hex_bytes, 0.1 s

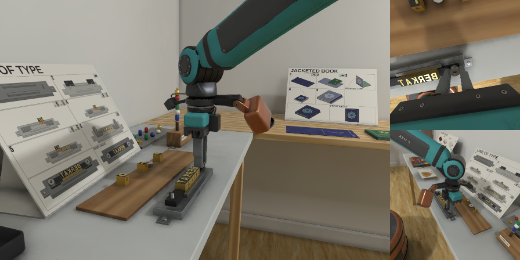R 16 220 643, 1 100 1, 29 -1 96, 22. Camera 262, 0 22 98, 100 -1 0

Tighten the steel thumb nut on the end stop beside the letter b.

7FF801800800800800FFF
